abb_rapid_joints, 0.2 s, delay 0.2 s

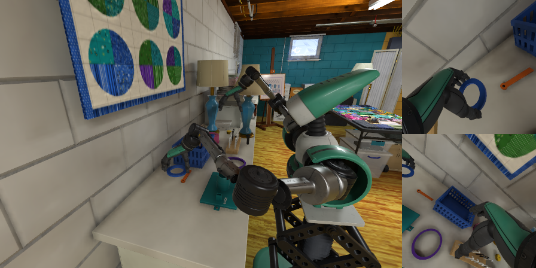R joints 144 62 -87 109 97 -98 48, 440 -229 331, 0 0 -100, 100 0 0, 96, tips 15 -12 123, 21 106 124, 4 106 125, -13 107 122, -28 104 102. L joints 109 43 -87 95 68 -74 53, 618 140 126, 3 0 -100, -100 3 -3, 85, tips 15 2 125, 21 -98 126, 4 -99 125, -12 -94 122, -27 -95 107. Torso joints 209. Base. Camera 303 800 548, 28 -90 -34, -96 -29 -1
T_ROB_R: MoveAbsJ [144.3,61.6,-86.9,108.5,96.7,-98.2,47.6], vmax, fine, tool0;
T_ROB_R: g_MoveTo 96.0;
T_ROB_R: Set_thumb [14.9,-12.0,123.1];
T_ROB_R: Set_index [21.1,105.6,124.2];
T_ROB_R: Set_middle [3.9,106.3,125.3];
T_ROB_R: Set_ring [-12.6,106.7,121.6];
T_ROB_R: Set_little [-28.2,104.3,102.2];
T_ROB_L: MoveAbsJ [109.4,42.7,-87.3,94.5,67.7,-74.3,53.0], vmax, fine, tool0;
T_ROB_L: g_MoveTo 84.9;
T_ROB_L: Set_thumb [15.0,1.7,124.8];
T_ROB_L: Set_index [21.1,-97.7,125.8];
T_ROB_L: Set_middle [3.8,-98.7,125.3];
T_ROB_L: Set_ring [-12.4,-93.8,121.5];
T_ROB_L: Set_little [-27.3,-95.0,107.0];
Set_torso [208.5];
Set_base [0.0,0.0,0.0];

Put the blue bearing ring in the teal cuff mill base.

T_ROB_R: MoveAbsJ [144.5,61.5,-86.8,108.4,96.8,-98.3,47.5], vmax, fine, tool0;
T_ROB_L: MoveAbsJ [114.2,39.3,-88.2,116.4,66.4,-97.1,91.1], vmax, fine, tool0;
T_ROB_L: g_MoveTo 69.9;
T_ROB_L: Set_thumb [15.1,-15.4,125.8];
T_ROB_L: Set_index [20.4,-85.3,127.5];
T_ROB_L: Set_middle [4.2,-93.2,125.3];
T_ROB_L: Set_ring [-12.4,-93.7,121.6];
T_ROB_L: Set_little [-27.2,-95.0,107.2];
Set_torso [207.0];
